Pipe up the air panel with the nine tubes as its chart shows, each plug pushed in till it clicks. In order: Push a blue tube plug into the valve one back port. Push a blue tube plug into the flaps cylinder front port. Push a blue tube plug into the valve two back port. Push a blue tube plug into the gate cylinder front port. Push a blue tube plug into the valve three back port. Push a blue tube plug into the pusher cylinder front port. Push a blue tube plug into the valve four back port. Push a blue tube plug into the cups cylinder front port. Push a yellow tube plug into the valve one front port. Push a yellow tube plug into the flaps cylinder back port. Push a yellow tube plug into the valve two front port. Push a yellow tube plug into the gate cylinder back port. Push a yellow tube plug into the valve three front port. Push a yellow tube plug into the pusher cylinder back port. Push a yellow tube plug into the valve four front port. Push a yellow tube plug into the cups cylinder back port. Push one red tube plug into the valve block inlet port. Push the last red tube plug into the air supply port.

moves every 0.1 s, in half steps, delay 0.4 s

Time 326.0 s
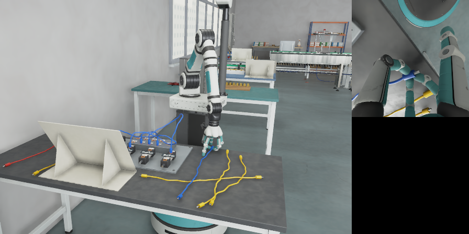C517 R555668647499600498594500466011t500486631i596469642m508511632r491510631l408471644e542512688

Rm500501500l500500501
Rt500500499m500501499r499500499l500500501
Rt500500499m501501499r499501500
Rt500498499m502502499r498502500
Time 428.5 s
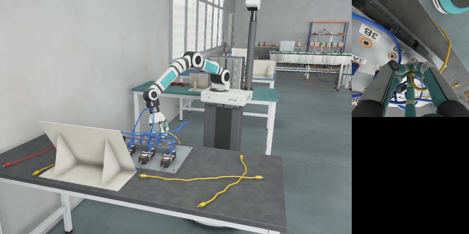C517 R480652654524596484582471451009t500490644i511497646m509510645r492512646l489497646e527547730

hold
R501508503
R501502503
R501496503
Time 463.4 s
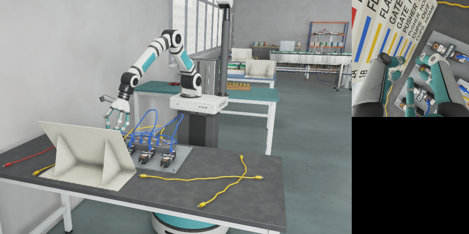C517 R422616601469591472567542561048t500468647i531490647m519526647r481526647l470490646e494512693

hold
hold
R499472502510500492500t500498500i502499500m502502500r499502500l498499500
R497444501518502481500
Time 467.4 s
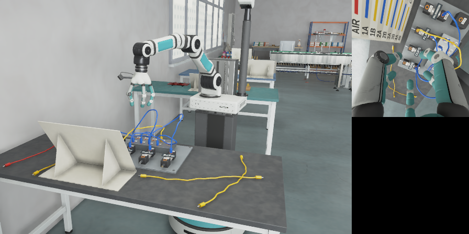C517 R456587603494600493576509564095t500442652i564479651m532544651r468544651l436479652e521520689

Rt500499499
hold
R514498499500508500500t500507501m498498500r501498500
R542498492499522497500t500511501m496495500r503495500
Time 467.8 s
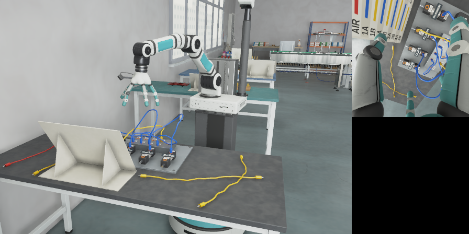C517 R456587603494600493576509564158t500411647i610464631m552571647r448571647l390464632e521520689

R574496481498540496500t500513501m494493500r505493500
R601498473499556495500t500509500m494492500r506492500
R618498469500564493500t500506499m494492499r506492499
R623498468500568493500t500504499m494491499r506492499
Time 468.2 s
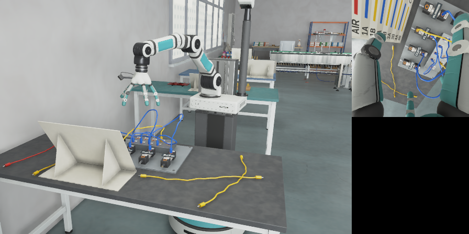C517 R458587603494600493579509560158t500414647i612464629m552571647r448571647l387463629e523519690

R624498466499568495500t500504500m494491500r506492500
R624498466500568496500t500505500m494491500r506492500
R623498468501568494500t500507500m494491500r507491500
R623498468500570493500t500507500m493491500r507491500
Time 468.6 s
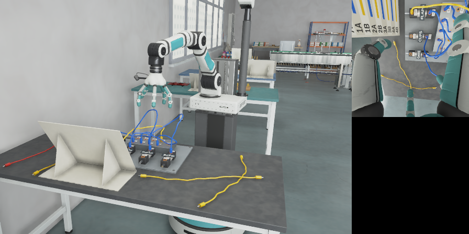C517 R478587597495600494596506527136t500426647i612464629m545562647r455562647l387463629e531515689

R623498468500570493500t500508500m493491500r507491500
R623498468500568493500t500508500m493491500r507491500
R622498469499568495500t500508500m493490500r507490500
R622498469498570496500t500508500m493490497r507490498
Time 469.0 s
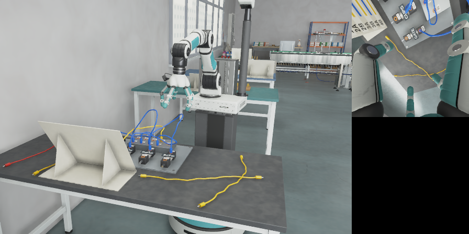C517 R509587588496600496595503469111t500433647i612463629m536550646r463551647l387463629e544513686

R622504469496568495500t500508500m493490493r507490494
R620514468497562494500t500509500m493491490r507490490
R615532470499556495500t500510499m494492489r506491488
R607554472502546497500t500511495m494492493r506492492
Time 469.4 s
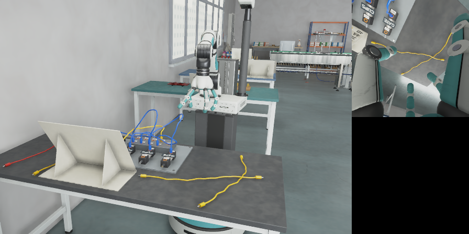C517 R536587580498600497566499425087t500443647i612463629m528539647r471540647l387463629e553515682

R596572475505534496500t500511491m494492496r506492496
R580590477504522498500t500511489m494491499r506492499
R568602482503510499500t500510491m496495499r504495499
R559610486t500510494m497496499r503496499
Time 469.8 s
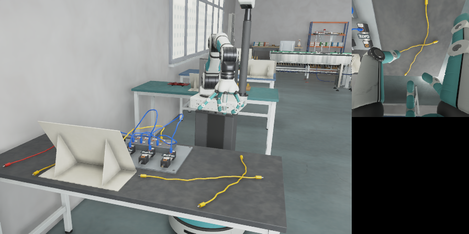C517 R563593572499600497526497404059t500454646i612463629m519527635r480527635l387463629e562522675

R555612488t500508498
R554612487t500507499r501498500
R554612487t500505500m500499500
R552610486
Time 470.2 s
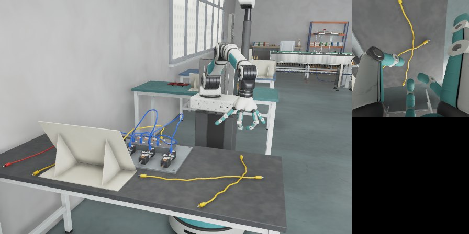C517 R580614567499600501512501401036t500469634i612463629m514519633r486519633l387463629e569534666

R547596490t500503499i498501502m499498499r501498499l501500501
R536574493t500502500i501500500m500500501r501500500l500500499
R523546497t500501500r500501500
R509520501m500501500r500501500
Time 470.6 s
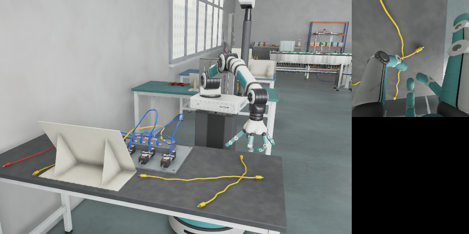C517 R591636564499600501513501401028t500476633i612463629m512517632r487517633l387463629e574546661

Rl498499498
Rl498499498
R499496502
Ri502499498l496499496
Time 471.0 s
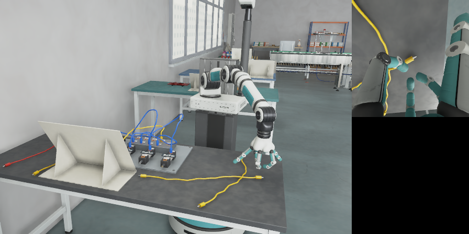C517 R600654562499600501513501401026t500479632i613464629m512517633r488517632l390464631e578559657

hold
hold
Ri500500499
R497496505
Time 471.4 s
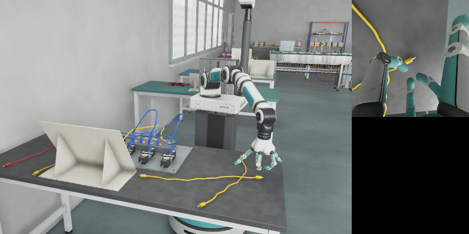C517 R600654562500600500513500401026t500479632i611464631m512517632r488517632l391464632e578560656

hold
hold
Ri500500501
hold
R498500503i500500501
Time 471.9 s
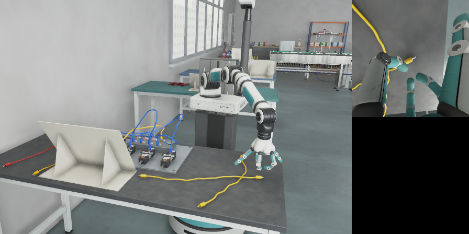C517 R600654562500600500513500401026t500479632i612464629m512517632r488517632l390464632e578559657

R498518503
R499540506
R500550504i501500499
R500546504
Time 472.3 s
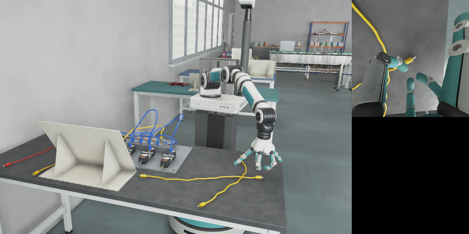C517 R600654562500600500513500401026t500479632i613463629m512517632r488517632l390464632e578559657

R500540504
R498530503i502499498
R498516503
hold
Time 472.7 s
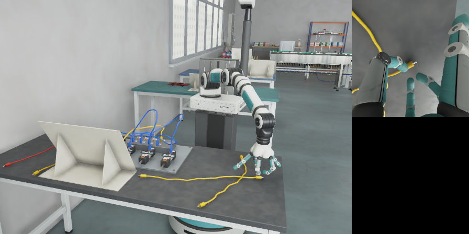C517 R600663562500600500513500401026t500479632i611464631m512517632r488517632l390464632e579565655

hold
R501498503t500501500m500499500r500499500l497499497
Rt500505500m498496500r502496500
hold
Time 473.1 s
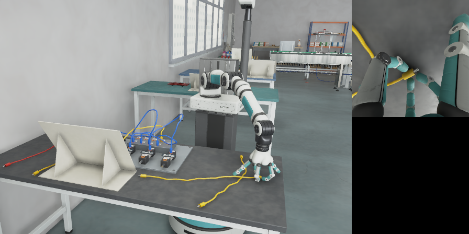C517 R599669562500600500513500401026t500479632i613463629m512517632r488517632l390464632e579568655

R498496503t500505500m497496500r503496500
Rt500505500m497496500r503496500
Rt500505500m497496500r503496500
Rt500499500m500501500r502498500
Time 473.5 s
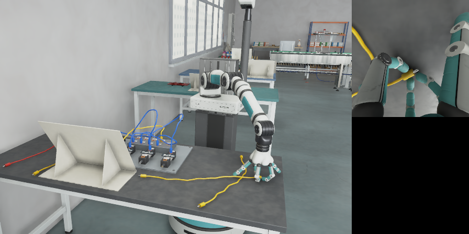C517 R600669562500600500513500401020t500483632i613463629m511515632r489515633l390464632e579568655

Rt500505495i498501501m497496496r503496496l499500499
Rt500511490i496501504m494491491r506492491l501500501
Rt500516487i493502506m491488489r508488488l504501504
Ri493502506m493489491r507489490l506502505
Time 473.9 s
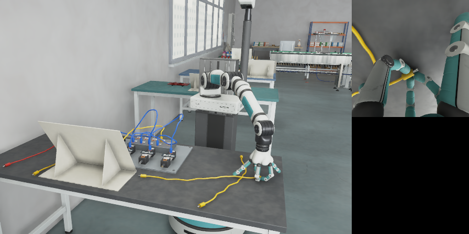C517 R600669562500600500513500401014t500485634i613463629m509513634r491512634l390464632e579568655

Rt500513490i493502505l506502505
Ri494502505l506502504
Ri495502504m493488490
Ri494502504l504501503
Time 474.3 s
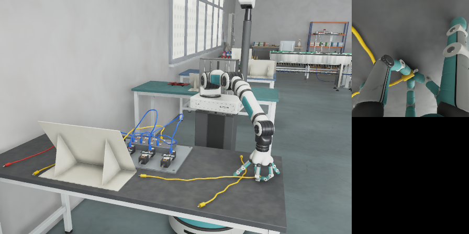C517 R600669562500600500513500401011t500487631i606465635m508512631r493512631l394465635e579568655

Ri496501503l506502504
R499492502
R498482503i496501503m494488490l504501503
R498474503i498501502r506488491l504502503
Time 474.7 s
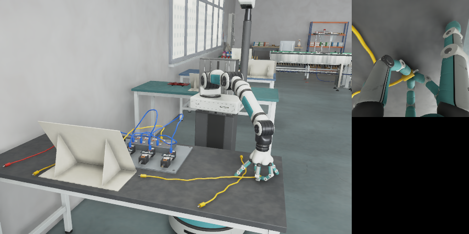C517 R600669562500600500513500401011t500487631i603466638m508512632r493512631l397466638e579568655

R501468503
R499458502l500500499
R498446503
R492434502498500499500l501500500
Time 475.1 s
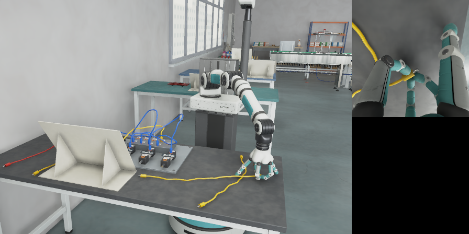C517 R599666562500600500513500401011t500487631i599467640m508512632r493512631l401468641e579565655

R486430504496500500500m494487490l505502503
R475420504493498500500r505488490l507502504
R466408503489496498500
R457396503487496499500
